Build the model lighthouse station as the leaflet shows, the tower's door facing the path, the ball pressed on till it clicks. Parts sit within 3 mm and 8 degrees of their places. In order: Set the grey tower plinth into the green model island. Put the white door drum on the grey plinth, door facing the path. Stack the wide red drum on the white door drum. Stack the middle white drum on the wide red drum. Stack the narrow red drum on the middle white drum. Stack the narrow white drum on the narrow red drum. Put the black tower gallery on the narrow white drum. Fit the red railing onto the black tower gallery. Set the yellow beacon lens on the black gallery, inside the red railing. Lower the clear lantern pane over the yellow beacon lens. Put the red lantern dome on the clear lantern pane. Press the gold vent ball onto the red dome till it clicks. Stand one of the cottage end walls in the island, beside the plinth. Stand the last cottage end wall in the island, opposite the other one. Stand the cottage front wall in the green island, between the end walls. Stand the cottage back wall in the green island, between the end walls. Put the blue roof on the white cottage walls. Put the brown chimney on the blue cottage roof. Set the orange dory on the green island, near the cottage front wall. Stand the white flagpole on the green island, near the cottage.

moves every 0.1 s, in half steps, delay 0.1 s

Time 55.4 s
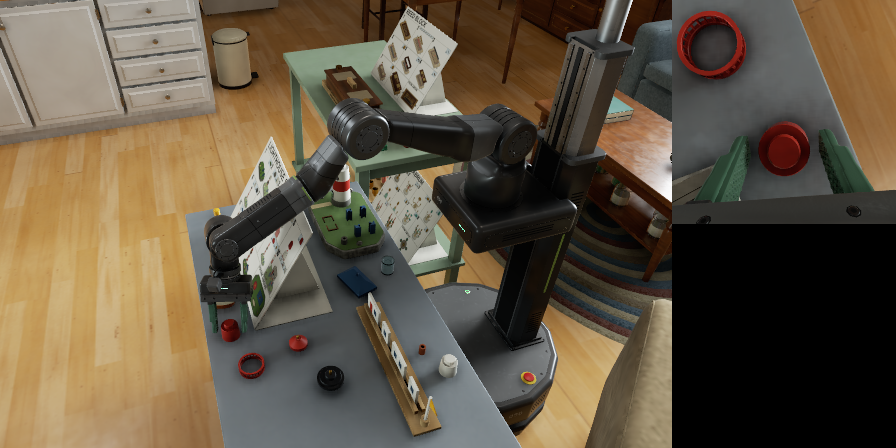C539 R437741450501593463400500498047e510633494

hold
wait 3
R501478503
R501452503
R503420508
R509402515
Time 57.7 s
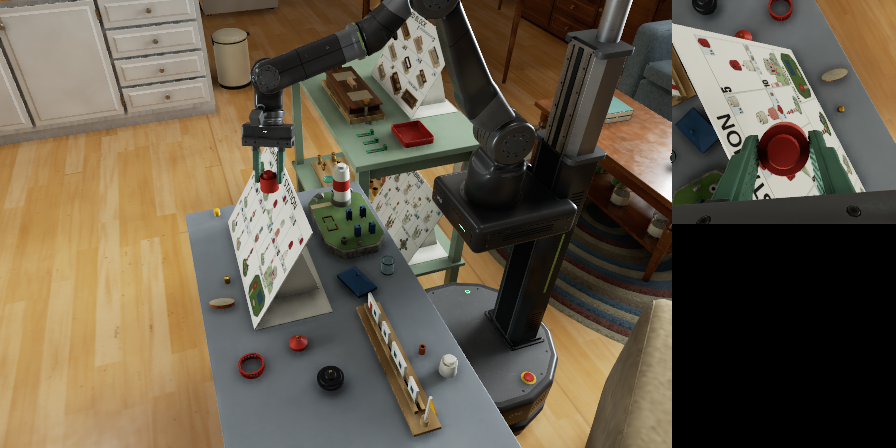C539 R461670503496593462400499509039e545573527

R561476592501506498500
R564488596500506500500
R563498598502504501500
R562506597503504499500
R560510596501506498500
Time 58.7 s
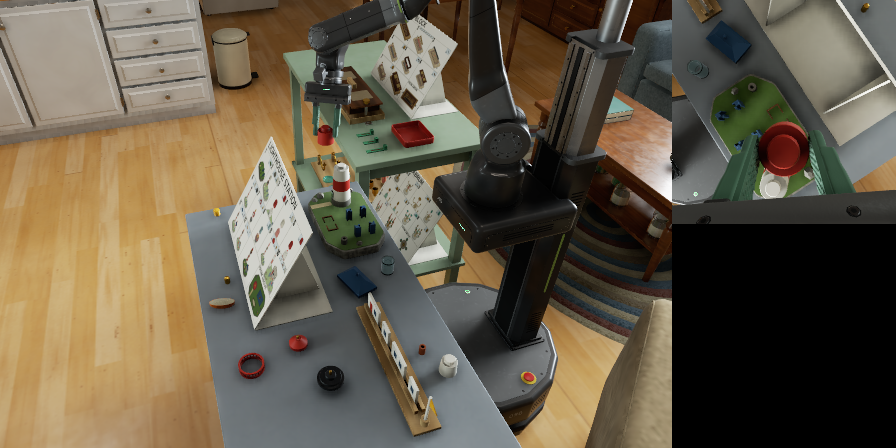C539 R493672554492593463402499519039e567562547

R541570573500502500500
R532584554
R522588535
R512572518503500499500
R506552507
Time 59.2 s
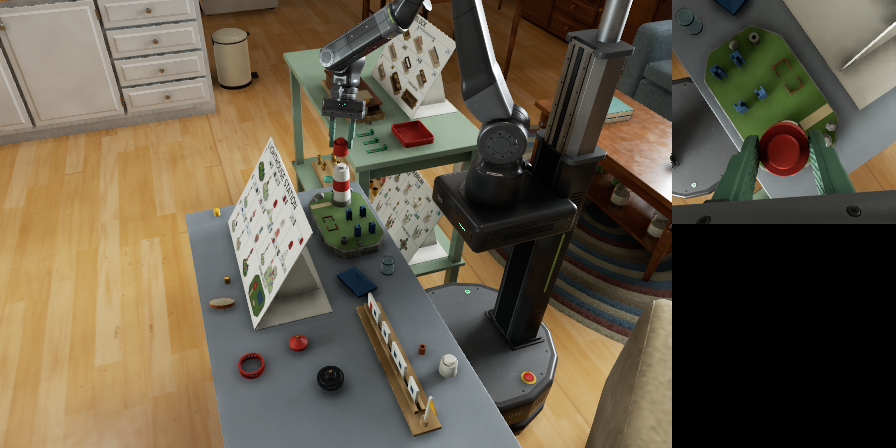C539 R501693569492592463402500520039e558567557

R504526502
hold
hold
R502498496
R502500496
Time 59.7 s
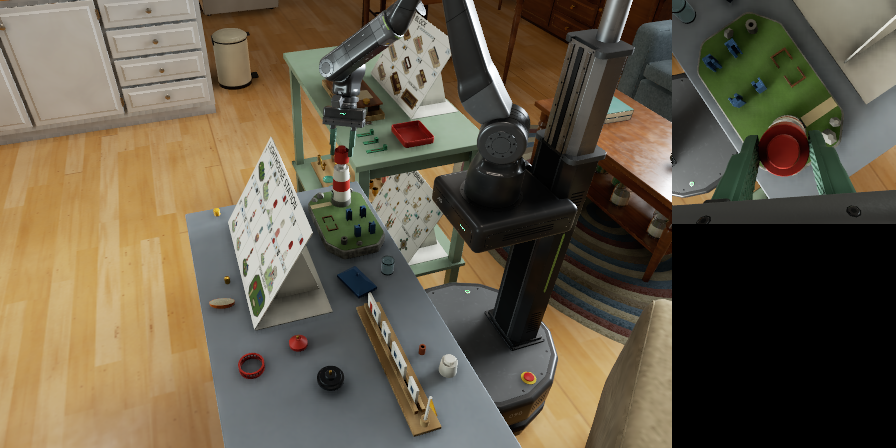C539 R502698570492593464402500520039e554569559

R500508496
R500516496
R500518496
R502514496501500503500
R501512498
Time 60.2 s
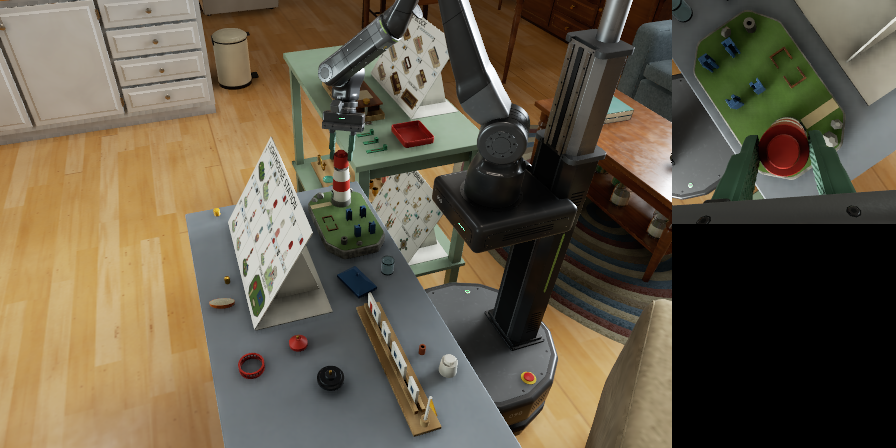C539 R501701569492593464402500520039e551570559

R503512499
hold
hold
hold
R501500498500500500518
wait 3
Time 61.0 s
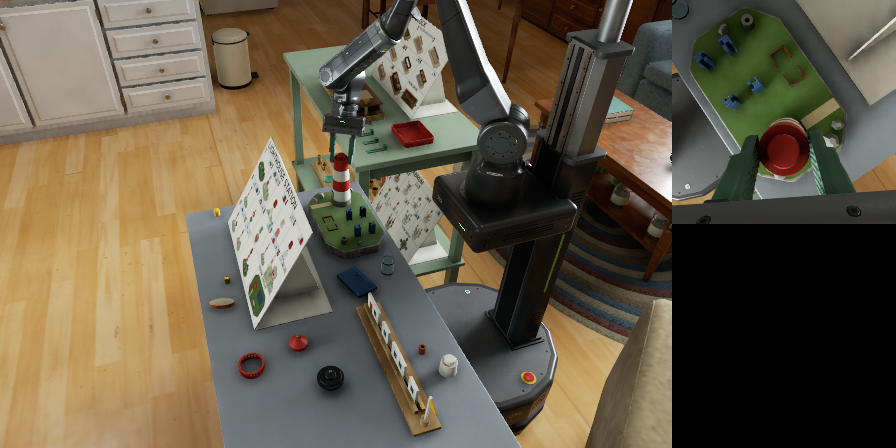C539 R501703569492593464402499520039e550571560

hold
hold
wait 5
R502498496
hold
hold
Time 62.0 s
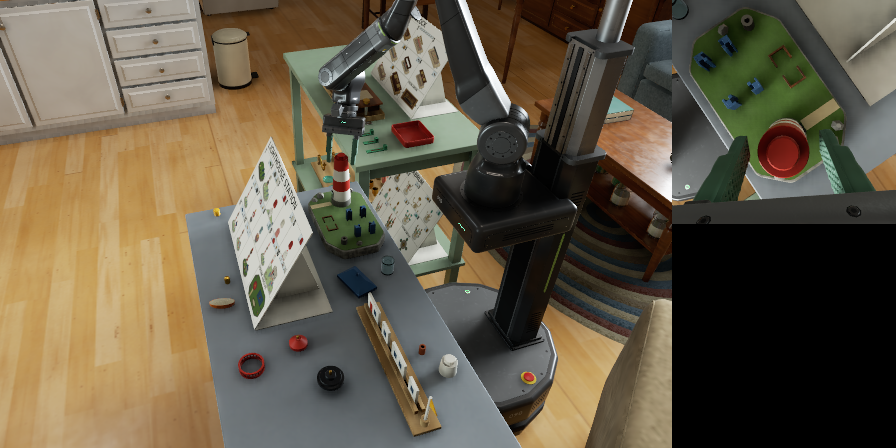C539 R501703569492593464402499520057e550571560

hold
R503478499
R503454499
R504424495503500499500
R507408488503498499500
R513410475504496500500
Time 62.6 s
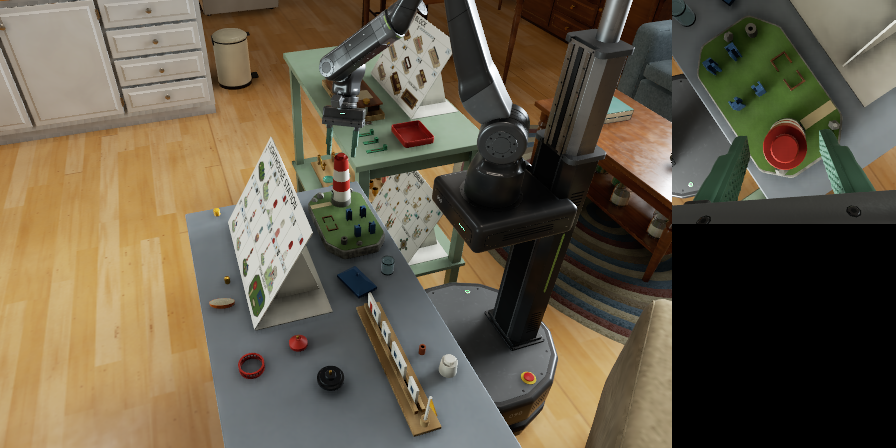C539 R501694569492593464402499521057e556567557

R517426459504496500500
R525452439505496498500
R532478422505496498500
R537504411507496499500
R540524404507496499496
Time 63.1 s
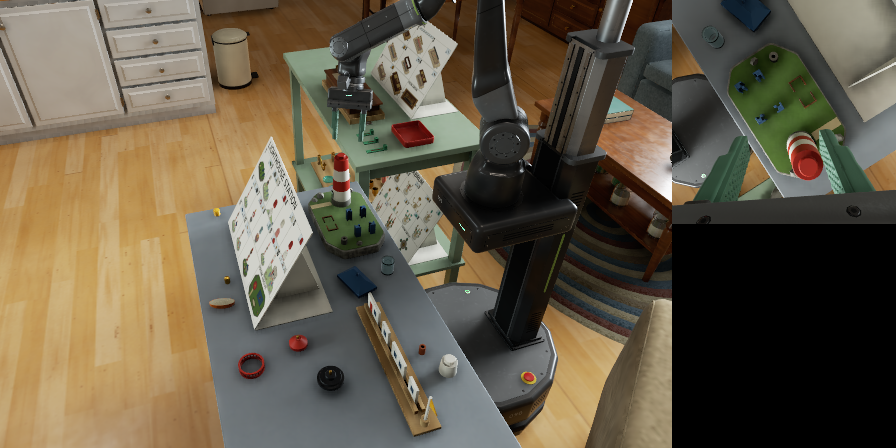C539 R507678556494595469401499517057e574560547

R541534400505496498500
R541536400504496500500
R541536402506496500500
R541536400506496500500
R543536401505496498500
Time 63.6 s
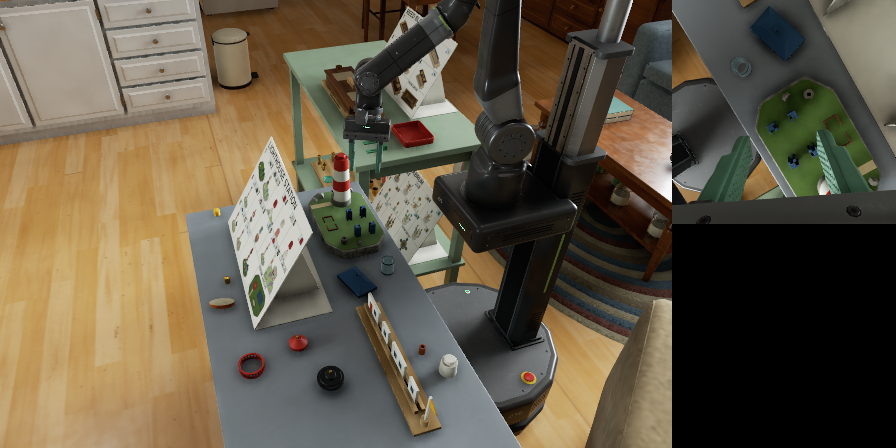C539 R517686530496597475401499513053e580559538

R543536401505496498500
R541534402504496500500
R541534402504496500500
R543536401505496498500
R541534400507496499500
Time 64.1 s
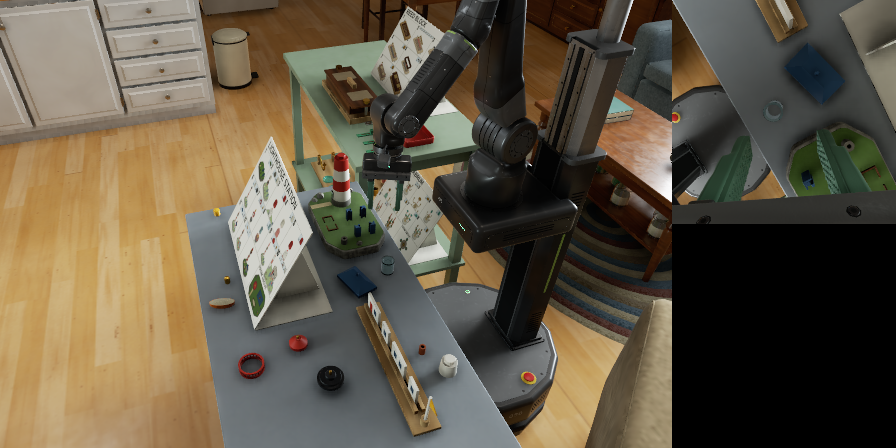C539 R528696503498598481400500510053e578560527

R541534400506496500500
R541536400504494500500
R541536402505494498500
R539536401505496498500
R539536401504496500500
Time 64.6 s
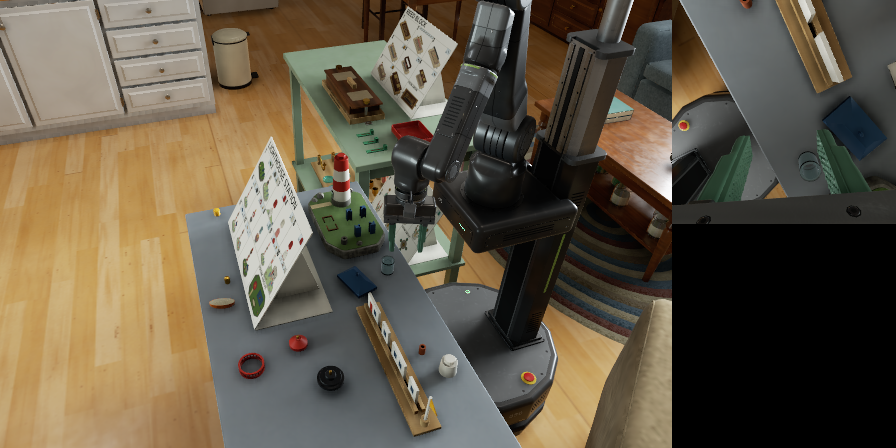C539 R539705477499599488400500505053e577565507

R541536402504496500500
R541536402506496500500
R539536401507496499500
R539538401505496498500
R538540403504496500500
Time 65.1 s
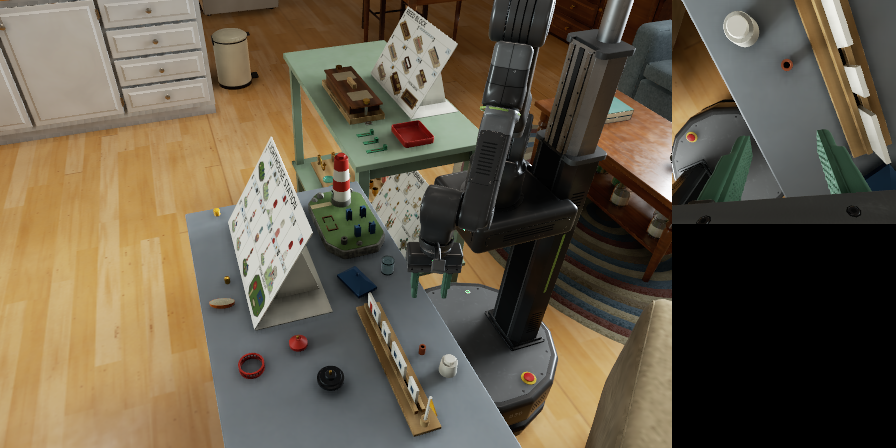C539 R550715450500600495400500501053e580575485

R536542409504496500500
R532542418504496500500
R524540443504496500500
R515532465
R506518485
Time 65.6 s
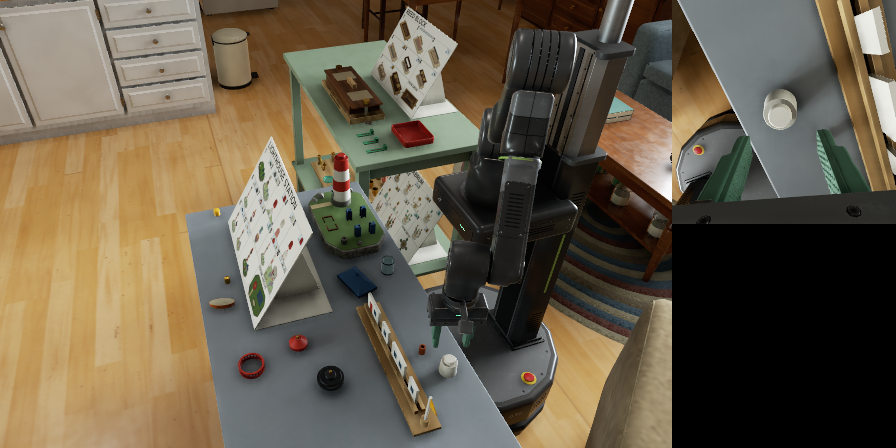C539 R559727428500600500400500498053e585588467

hold
hold
hold
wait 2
R498498504
hold
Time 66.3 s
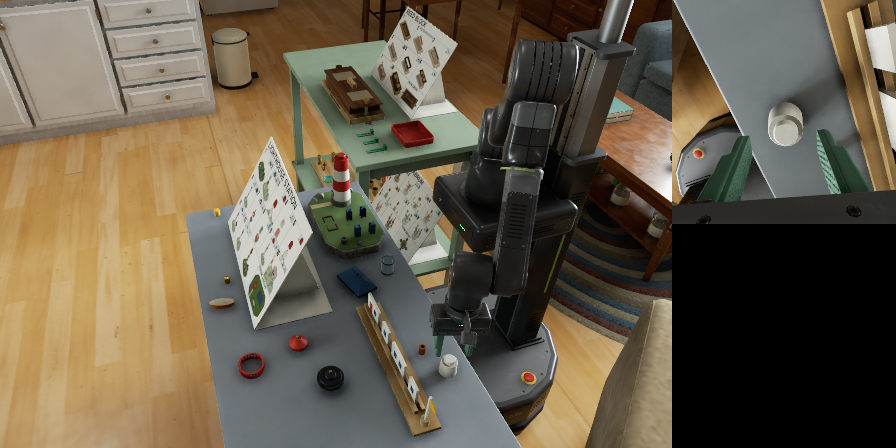C539 R560729425500600500400500497053e585590465

R500500504
hold
hold
hold
R499512502
R498528504
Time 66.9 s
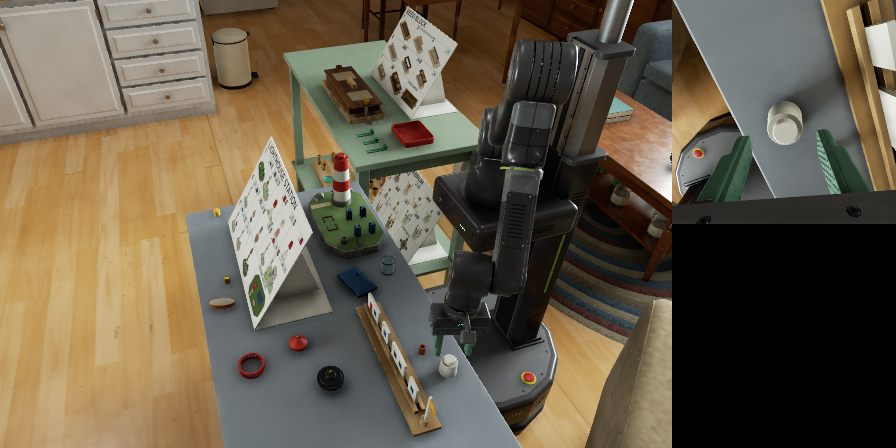C539 R560729426500600500400500497053e585590465

R498542504
R499548502
R499542502
R499532502500500500500
R501516503
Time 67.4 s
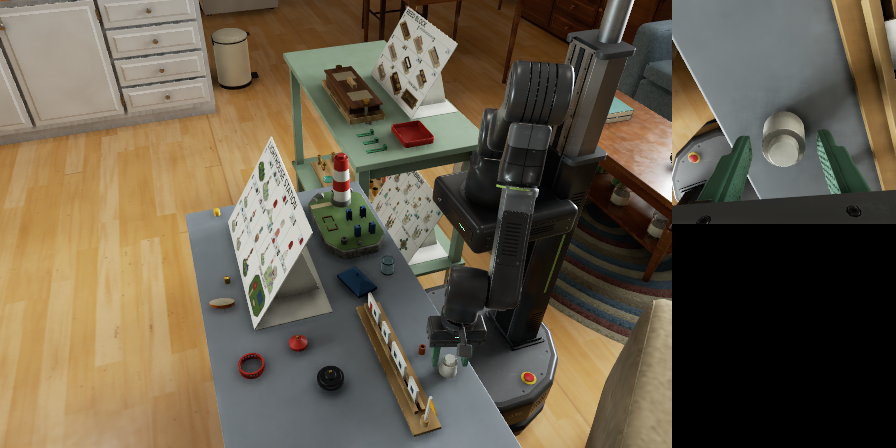C539 R559740426500600500400500497053e583597459

hold
hold
hold
R500498500500500500479
hold
hold
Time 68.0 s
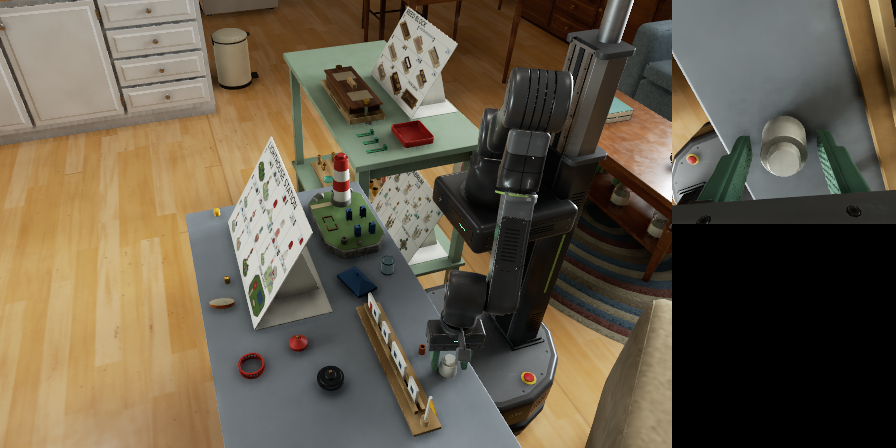C539 R559742426500600500400500497053e583599457

hold
hold
hold
R500478504
R498456510
R490436528
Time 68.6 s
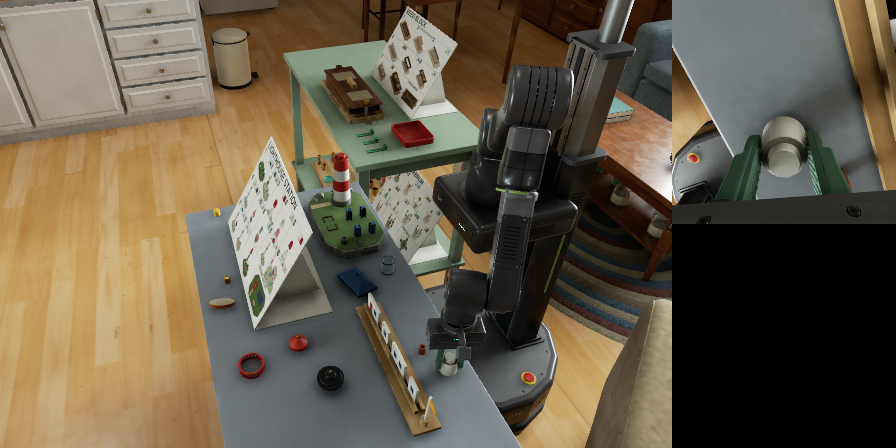C539 R559739426500600500400500497036e583598458

R482428549
R474430569
R467440586
R463454595
R461462599
